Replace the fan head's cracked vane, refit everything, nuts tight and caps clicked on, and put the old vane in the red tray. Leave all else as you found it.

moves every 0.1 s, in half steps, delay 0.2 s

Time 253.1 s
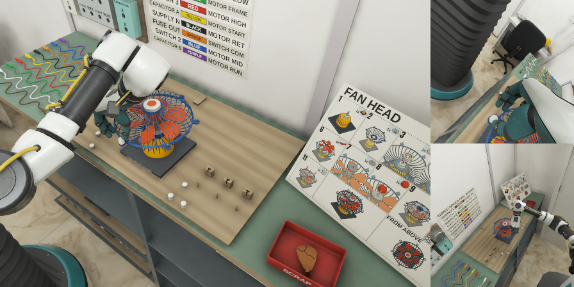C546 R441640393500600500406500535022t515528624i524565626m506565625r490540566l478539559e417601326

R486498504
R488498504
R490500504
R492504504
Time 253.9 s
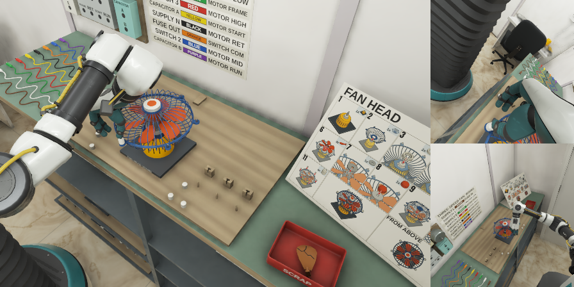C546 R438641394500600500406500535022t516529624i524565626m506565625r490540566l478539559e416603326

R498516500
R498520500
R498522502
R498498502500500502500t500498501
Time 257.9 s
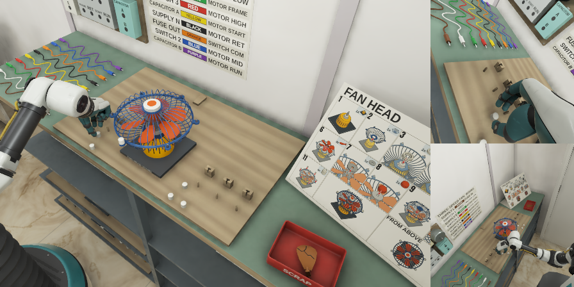C546 R411672428500600501500499600021t515529624i524565625m506566625r490540566l479539559e372640338

R498512500t500499500i500499500m501500500r500500501l500500501
R498502500t500498500i500501500m500499500
Rt500496501
Rt500502501i500496501m500496501
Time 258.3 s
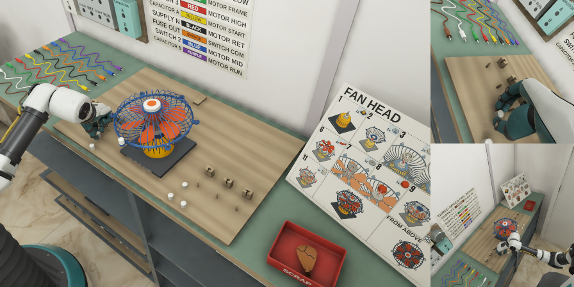C546 R411676428500600501501499600017t515532624i524563625m507564625r490540566l479539560e371641338

Ri500496500
Rt500505500i500494500m500495500
Rt500505500i500493500m500494500
Rt500505500m500494500
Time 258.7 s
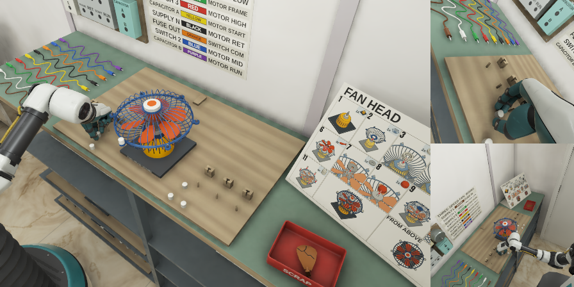C546 R411676428500600501501499600012t515533625i524560626m507561626r490540566l479539560e371641338

Rt500500499i500493500m500497500
Rt500504499i499497499m500498499r500500499
Rt501509497i499496498m499497498r500500498l500500498
Rt501515495i499496497m499495497r500500497l501500497
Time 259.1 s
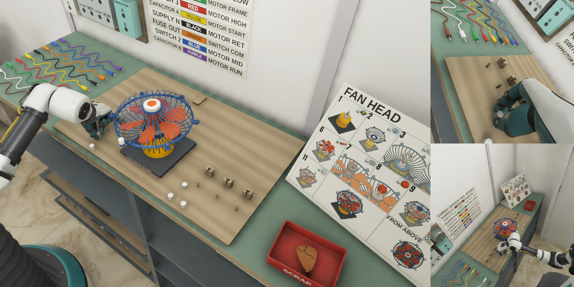C546 R411676428500600501501499600007t515533625i524554627m507557626r490540566l479539560e371641338

Rr500500497
Rt501512496i498494497m500494497r500500497l501501497
Ri498493498r500500497
Rt501510497r500500497l500500498
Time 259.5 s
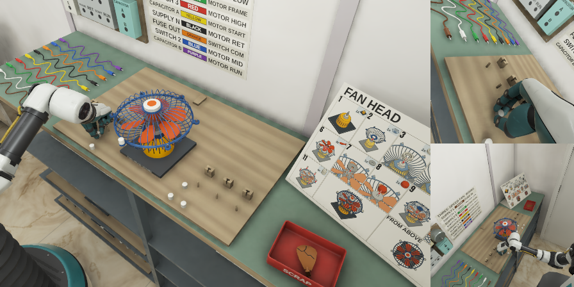C546 R411676428500600501501499600004t515537624i524555625m506557625r490540563l479539557e371641338

Rr500500497l500500498
hold
R498494500t501511497r500501497l500501498
R500474500500498500500
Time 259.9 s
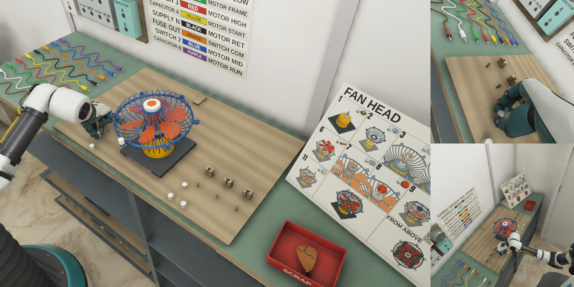C546 R411676428500600501501499600004t515536624i524555626m506557625r490540560l479540554e371641338

R506452496
R516428490502494500500r499501498l500501498
R526412484504492500500
R534402481502490500500
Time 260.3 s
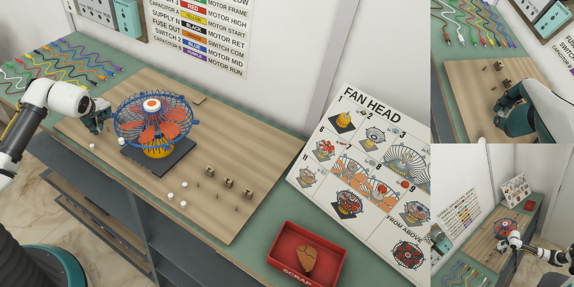C546 R413667427500600501499499600004t515536624i524555626m506557625r490541557l479541552e377639336

R536400477500490500500r500502499
R540402475498488502500
R542412475498486502500
R546442477498486500500
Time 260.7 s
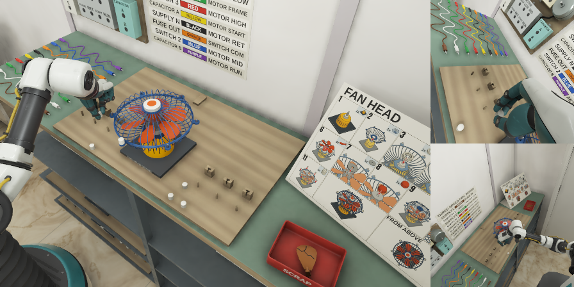C546 R422646422500600502491498600004t515536624i524555626m506557625r490543556l478541551e398625328

R544472481498486500500
R526488490
R508494498
hold
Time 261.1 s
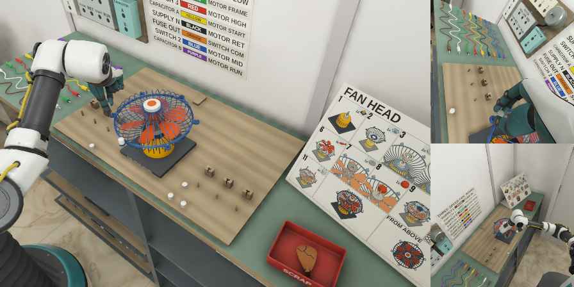C546 R430638418500600501482499598004t515536624i524555626m506557625r490543556l478541551e410612323

hold
R496510500
R496522500
R498520500
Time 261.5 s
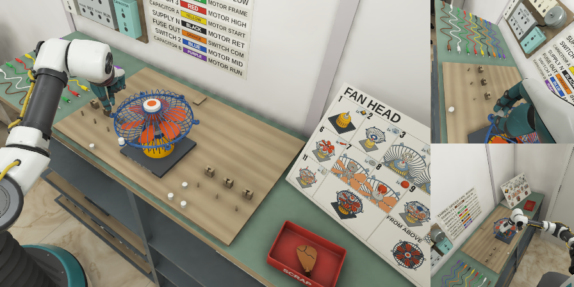C546 R430639418500600501482499598004t515536624i524555626m506557625r490543556l478541551e410612323

R498512500
R498510502
R498508502
R498504500
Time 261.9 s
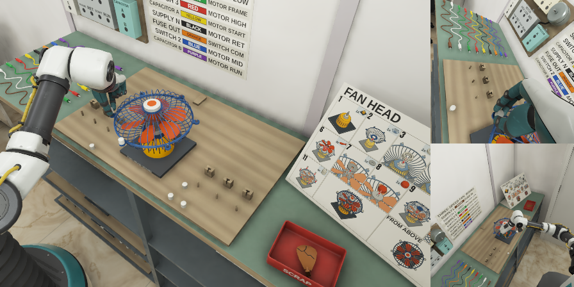C546 R430643418500600501482499598004t515536624i524555626m506557625r490543556l478541551e408614323

hold
hold
hold
hold
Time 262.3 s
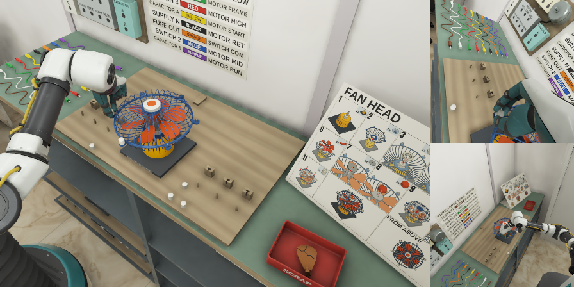C546 R430644418500600501482499598004t515536624i524555626m506557625r490543556l478541551e407615323

Rt502509497i499495498m500495498
Rt501504499i499498499m500498499
Rt500499500i500501500m500501500
Rt500497500i500503500m500503500
Rt500495500i500505500m500505500
Rt500491500i500511500m500509500r500499502l501498502
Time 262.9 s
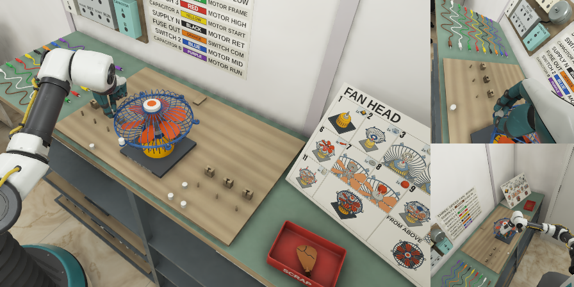C546 R431644418500600501482499598008t515535624i524557626m506559625r490543556l478541551e407615323

Rt500494500i500509500m500506500r500498506l500498505
Rt500497500i500505500m500503500r500498504l500499504
Rr500497504l500499503
Rr500499505
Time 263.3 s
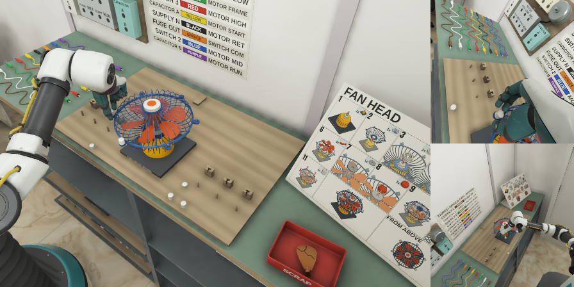C546 R430644418500600501482499598023t515528624i524566626m506566625r490541560l478539555e407615323

Rl501500502
R498492502l501500502
R498488502r500500502
R496486500r500500501l500500502
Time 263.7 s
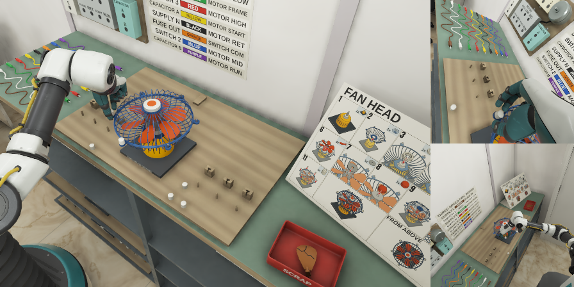C546 R430644418500600501482499598023t515528624i524566626m506566625r490540565l479539557e408615323

R496486500
R498486502l500500502
R498486506
R496488508
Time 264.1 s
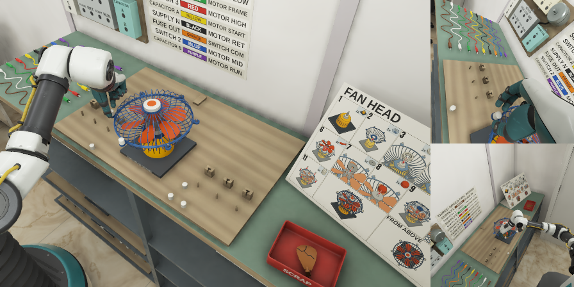C546 R430641418500600501482499598023t515528624i524566626m506566625r490540566l478539559e409613323

R496492510
R498494512
R498496512
R496498512
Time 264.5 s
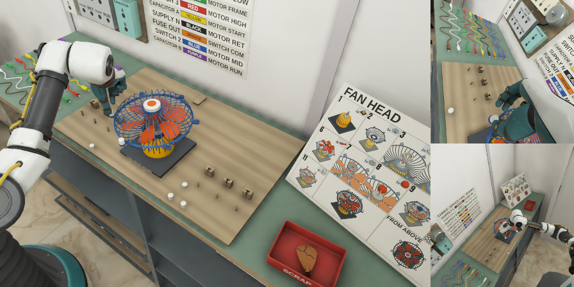C546 R430640420500600501482499598023t515528624i524566626m506566625r490540566l479539560e408615326

R496496512
R496496512
R498498510
R498500510
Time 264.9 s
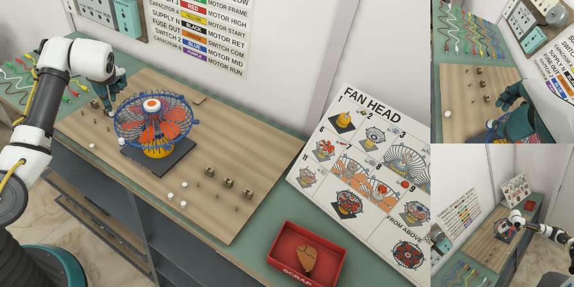C546 R430640422500600501482499598023t515528624i524566626m506566625r490540566l479539560e406618330

R498504508
R498506504
R496506500
R498510500
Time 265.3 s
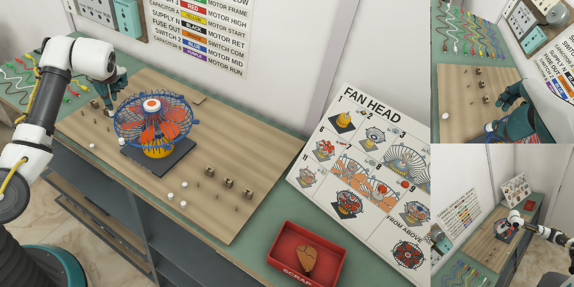C546 R430641424500600501482499598023t515528624i524566626m506566625r490540566l479539560e405619333

R498512500
R498516500
R498518500
R500522500
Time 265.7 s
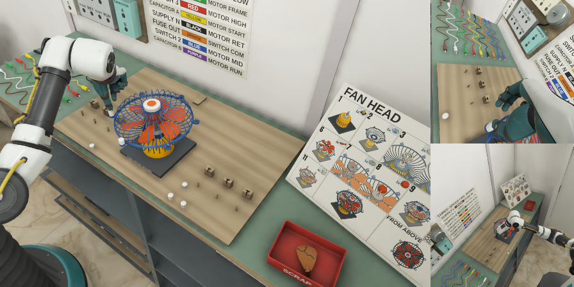C546 R430641424500600501482499598022t515529624i524566626m506566625r490540566l479539560e404620333

R500526502
R500500504500500500500
hold
Rt500498501
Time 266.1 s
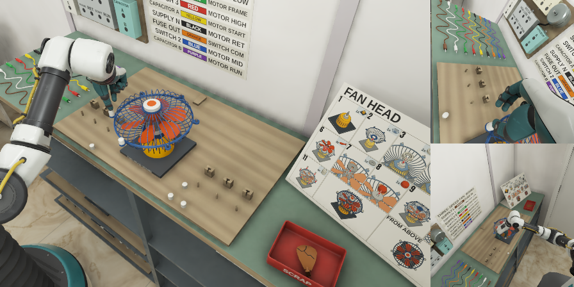C546 R430641423501600500482500598021t515530624i524566626m506566625r490540566l479539560e404620334

R496502500
hold
hold
R498498500500500502500
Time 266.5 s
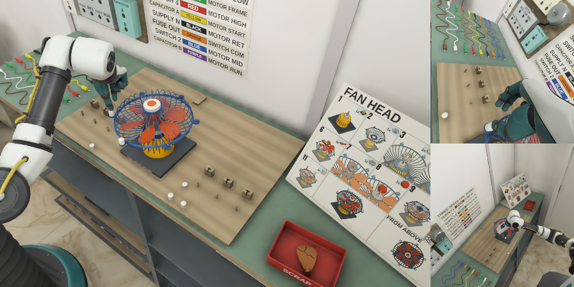C546 R430641424501600500482500598023t515528625i524566626m506566625r490540566l479539560e404620333

R496492500t500499500i500501500m500501500
R492478502500502500500t501498500
R484472502500508498500
R464504497500518500500
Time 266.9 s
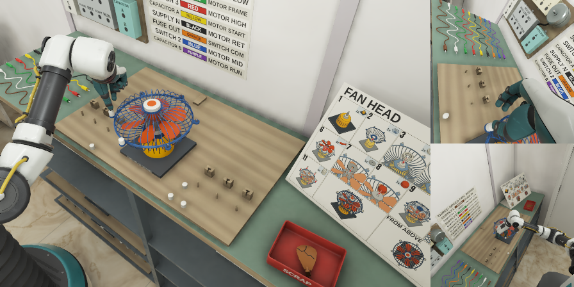C546 R430639424500600500483500598024t515527625i524566626m506566625r490540566l479539560e405619333

R442546493500526500500
R434574487498530500500
R438584481498528500500
R446592475500524500500
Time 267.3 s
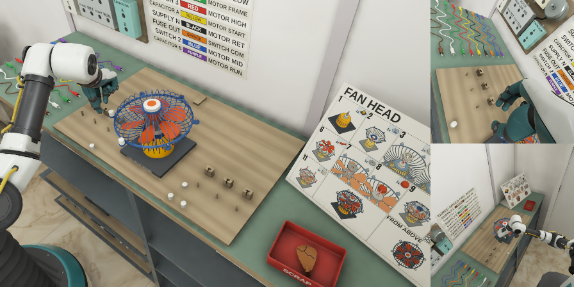C546 R420647422500600500500500600025t515526625i524567626m506567625r490540566l479539560e394629330

R458590473502520500500
R474576478502516500500
R488556486500512500500
R496530494
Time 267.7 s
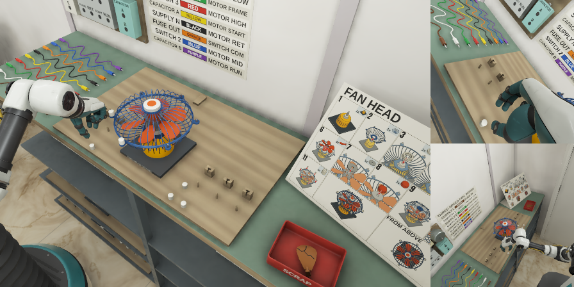C546 R411666417499600501516499599025t515526625i524567626m506567625r490540566l479539560e375638324

hold
hold
R498498502
R498500502t500502500i500498500m500499500
